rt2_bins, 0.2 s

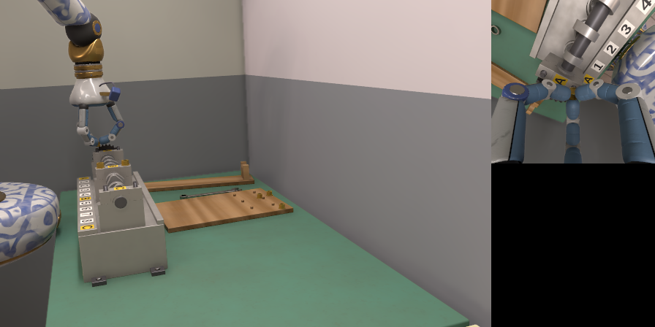R 319 131 161, 0 -1 -100, -100 -2 0, 8, tips 0 -12 131, 10 6 132, -10 6 132. Base. Camera 306 -1027 353, 29 93 -22, 95 -30 -4

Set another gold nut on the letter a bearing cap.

0 127 129 128 129 128 129 255 128 128 128 128 128 128 128 128 128 128 128 128
